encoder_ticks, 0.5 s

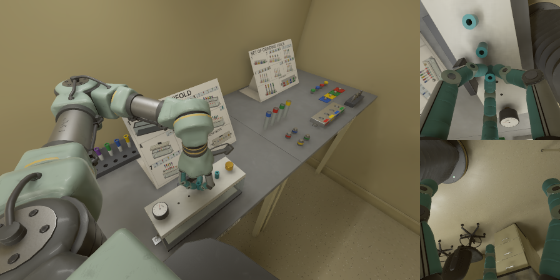R joints 162 67 -127 102 -124 153 -130, 333 -431 441, 0 0 -100, 14 -99 0, 142, tips 0 -84 145, 73 42 146, -72 42 146. L joints 85 62 -88 140 -130 110 -52, 332 259 146, 2 1 -100, -8 -100 -1, 9, tips 0 13 145, 11 -6 146, -11 -6 146. Torso joints 421. Base. Head 35 42. Camera 92 47 613, 60 43 -68, 58 -82 0
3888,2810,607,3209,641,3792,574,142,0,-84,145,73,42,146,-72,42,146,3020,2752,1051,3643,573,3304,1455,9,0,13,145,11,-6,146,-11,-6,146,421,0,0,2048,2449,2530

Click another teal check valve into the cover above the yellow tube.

3887,2809,607,3208,642,3791,575,142,0,-84,145,73,42,145,-72,41,146,3001,2753,1041,3640,555,3289,1459,8,0,-6,134,-14,7,128,12,8,128,421,0,0,2048,2450,2530
